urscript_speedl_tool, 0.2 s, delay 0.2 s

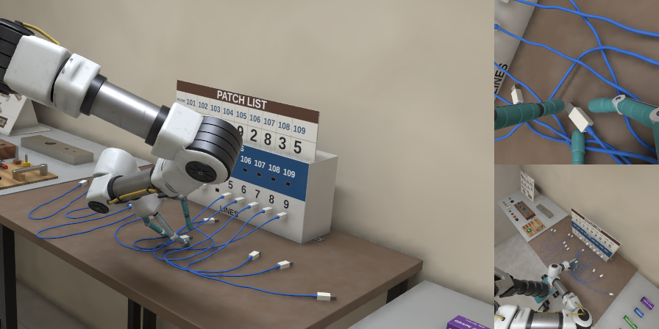R -117 624 1501, 51 70 49, -51 71 -48, 33, tips 0 -22 199, 19 11 199, -21 14 201. Base. Camera 646, 2 28 96, 100 -7 0

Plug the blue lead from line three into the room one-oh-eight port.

speedl(in_tool([-0.005, 0.005, 0.002, -0.04, 0.03, 0.01]), a=5)
rq_move(198)
set_thumb([0.000, 0.000, 0.000])
set_index([0.000, 0.000, 0.000])
set_middle([0.001, -0.008, -0.001])
set_base([0.000, 0.000, 0.00])
